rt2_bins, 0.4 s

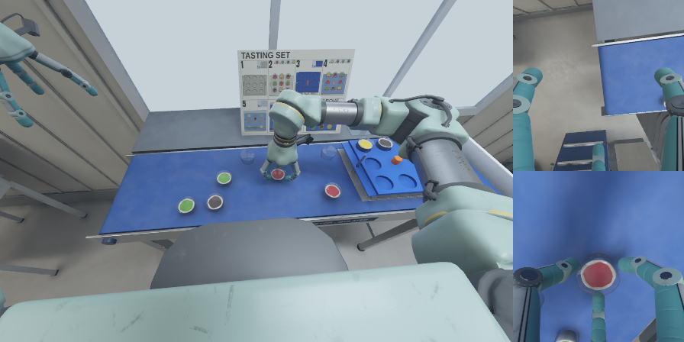R 424 -105 34, 0 0 -100, -99 15 0, 55, tips 0 -35 147, 31 18 147, -31 18 147. L 520 458 271, 0 0 -100, 39 -92 0, 142, tips 0 82 147, 71 -41 147, -71 -41 147. Base. Camera 99 -4 508, 58 -5 -81, -8 -100 0

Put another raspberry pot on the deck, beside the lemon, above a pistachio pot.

0 128 128 129 128 128 128 196 128 136 125 120 123 125 136 123 125 128 128 128 128 128 128 0 128 128 128 128 128 128 128 128 128 128 128 128
